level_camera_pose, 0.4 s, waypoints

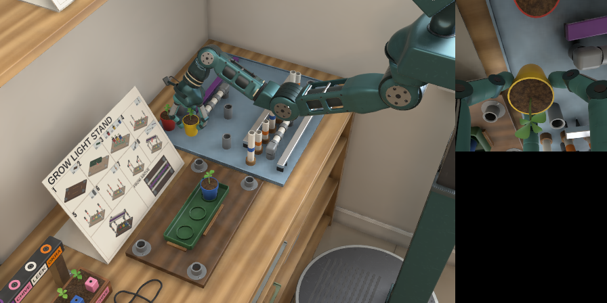R -120 1229 1347, 0 100 0, 92 0 38, 47, tips 0 -32 152, 28 16 152, -27 16 153. Base. Camera 1327, 0 71 70, 100 0 0
R470807587500600500592500538047t500500500i500500500m500500500 B500500500

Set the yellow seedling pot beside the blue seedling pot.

R469791581500600500590500543033t500506498i492495497m509494497
